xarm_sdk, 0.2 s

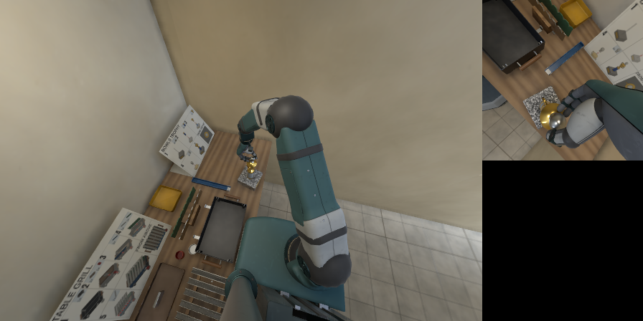R 478 258 278, 6 -60 -80, -8 79 -60, 37, tips 16 20 125, 21 73 125, 4 73 125. Camera 6 191 1026, 51 13 -85, 26 -97 0
arm.set_servo_cartesian([478.0, 257.8, 278.0, -142.8, -0.4, -174.3])
arm.set_gripper_position(331)
arm.move_thumb(15.7, 20.5, 124.5)
arm.move_index(21.0, 72.9, 125.3)
arm.move_middle(3.7, 72.8, 125.0)

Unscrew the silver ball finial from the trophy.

arm.set_servo_cartesian([479.4, 258.4, 277.9, -142.8, -0.4, -203.8])
arm.move_thumb(15.7, 19.8, 124.6)
arm.move_index(20.9, 72.8, 125.3)
arm.move_middle(3.7, 73.4, 124.9)
